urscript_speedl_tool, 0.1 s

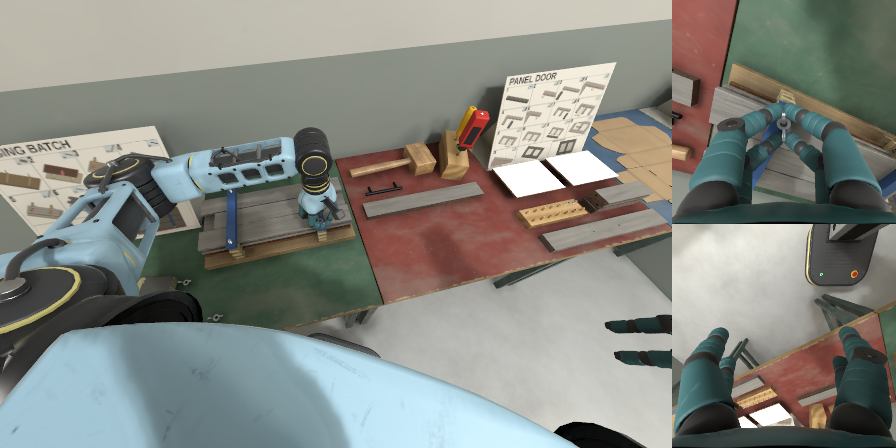R 439 328 6, 0 100 0, -96 0 27, 112, tips 19 -66 131, 19 66 131, -19 66 131, -19 -66 131. L -43 499 325, 0 100 0, -79 0 -61, 0, tips 19 7 131, 19 -8 131, -19 -7 131, -19 7 130. Base. Head 16 58. Camera 619, 0 85 53, 100 0 0

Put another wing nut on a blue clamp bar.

speedl(in_tool([0.000, 0.000, 0.000, 0.00, 0.00, 0.00]), a=5) # right
rq_move(0) # right
set_thumb([0.000, 0.000, 0.000]) # right
set_index([0.000, 0.000, 0.000]) # right
set_middle([0.000, 0.000, 0.000]) # right
set_ring([0.000, 0.000, 0.000]) # right
speedl(in_tool([0.000, 0.000, 0.000, 0.00, 0.00, 0.00]), a=5) # left
rq_move(255) # left
set_thumb([0.000, 0.032, 0.007]) # left
set_index([0.000, -0.036, 0.010]) # left
set_middle([0.000, -0.036, 0.010]) # left
set_ring([0.000, 0.037, 0.011]) # left
set_base([0.000, 0.000, 0.00])
set_head([0.00, 0.00])
